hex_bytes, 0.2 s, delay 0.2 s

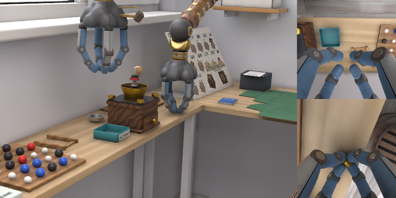R 122 441 1750, 1 100 0, 55 -1 -84, 10, tips 0 -15 179, 16 0 179, 0 15 178, -16 0 178. L -119 232 1366, 0 100 -1, 32 -1 -95, 25, tips 0 22 179, 22 0 179, 0 -22 179, -22 0 179. Camera 461, 1 23 97, 100 -4 0

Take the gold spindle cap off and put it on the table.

800800800800800800EC28007E87FA81C7FD7FC8008128027ED7FF803800800800800800800DF3800800800800800800800800800800800800
